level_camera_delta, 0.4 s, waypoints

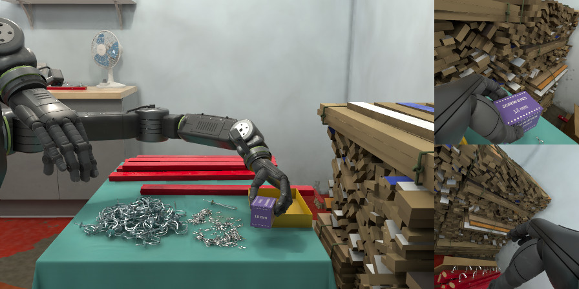R -203 154 558, 13 99 -5, 79 -13 -60, 81, tips 13 -10 103, 18 89 104, 3 90 105, -11 90 102, -24 88 86. L 102 310 837, -30 71 -64, -90 0 43, 37, tips 13 -13 104, 18 -63 105, 3 -61 105, -11 -60 102, -23 -57 92. Camera 1103, 0 21 98, 100 0 0

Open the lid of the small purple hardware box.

R553521551484459460500t500500500i500500500r500500500 L408456412500500500486t500484497i500509498m500506499r500501500l500500500
